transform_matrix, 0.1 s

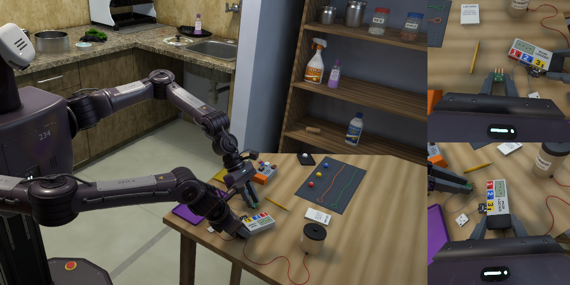R 654 250 23, 35 57 -75, 85 -52 0, 51. L 635 386 20, 62 -11 -78, -18 -98 0, 23. Camera 913 -496 754, -39 78 -50, 88 47 6
right matrix: 0.387 0.854 0.346 0.654 0.637 -0.520 0.570 0.250 0.667 0.000 -0.745 0.023; gripper: 0.051
left matrix: 0.766 -0.180 0.618 0.635 -0.142 -0.984 -0.111 0.386 0.627 -0.003 -0.779 0.020; gripper: 0.023

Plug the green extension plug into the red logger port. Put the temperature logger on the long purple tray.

right matrix: 0.371 0.868 0.331 0.655 0.648 -0.497 0.578 0.247 0.666 0.000 -0.746 0.048; gripper: 0.041
left matrix: 0.765 -0.180 0.619 0.634 -0.142 -0.984 -0.110 0.381 0.628 -0.004 -0.778 0.040; gripper: 0.000
